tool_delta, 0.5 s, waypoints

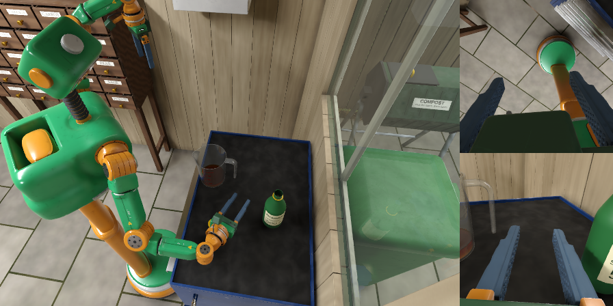R 26 874 470, 49 14 86, 86 3 -50, 40. L -315 588 898, 0 100 0, 59 0 -81, 80. Camera 976, -1 79 61, 100 1 0

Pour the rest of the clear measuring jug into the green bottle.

R493446539534501497496 L500500500
